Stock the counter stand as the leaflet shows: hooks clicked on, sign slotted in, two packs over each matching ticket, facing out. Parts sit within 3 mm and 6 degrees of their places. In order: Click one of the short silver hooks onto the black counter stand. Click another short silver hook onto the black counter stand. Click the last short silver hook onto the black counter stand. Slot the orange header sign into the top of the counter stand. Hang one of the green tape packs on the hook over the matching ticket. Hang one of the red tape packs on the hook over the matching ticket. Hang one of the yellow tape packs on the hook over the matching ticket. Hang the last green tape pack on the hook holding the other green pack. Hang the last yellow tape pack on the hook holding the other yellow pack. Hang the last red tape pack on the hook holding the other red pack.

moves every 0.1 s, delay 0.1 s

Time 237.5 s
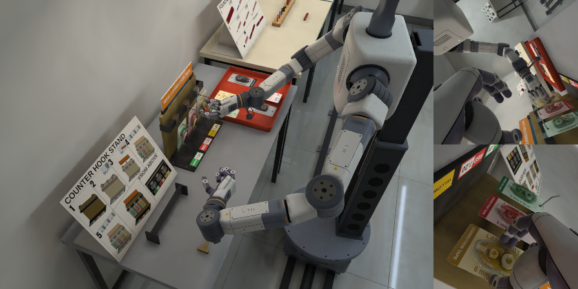C546 R483766557408508538462501407051t515514624i523579625m506580625r490540563l479539558e596745616 L493744444455518587411500454050t515485624i524421625m506420625r490460566l478461560e568707396

R505500498r500500502l500500501
R510500496r500500502
R517500492t500499500i500502500m500501500
R524500489
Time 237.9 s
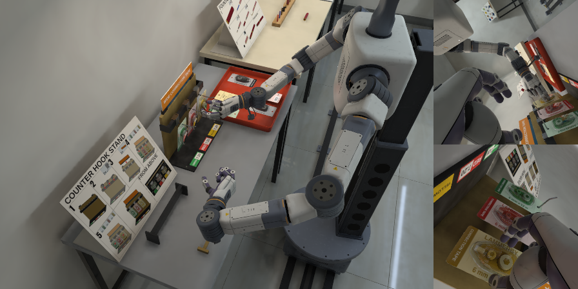C546 R486766556408508538462501407050t515514624i523579625m506580625r490540565l478539559e597745617 L493744444455518587411500454050t515485624i524421625m506420625r490460566l478461560e568707396

R529500488501498500500e512502507
R531500489503494499500
R527500494506486498500t500504500i500498500m500498500
R521500500509476498500t501512499i500494500m500495499r500500498l501500498
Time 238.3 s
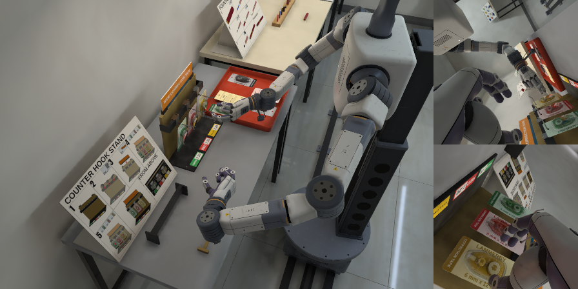C546 R498766551405508530470505405052t515514624i523581625m506580625r490540566l478539560e602745622 L493744444455518587411500454050t515485624i524421625m506420625r490460566l478461560e568707396

R517501508513469498500t500505500i500498500m500498500r500501500l501500500
R514501514516464498500t500498500r500500501
R512501518519463500500l500500501
R510501522521462501500
